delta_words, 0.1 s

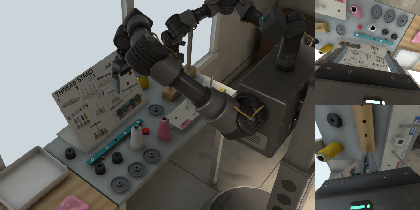R 59 1166 1479, -1 100 0, 91 1 -42, 9. L -116 990 1205, 0 100 0, -63 0 -78, 110. Camera 1309, 0 68 74, 100 0 0

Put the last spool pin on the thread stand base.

R right 1 up 24 near 12 tipaway 0 close 9 L right 0
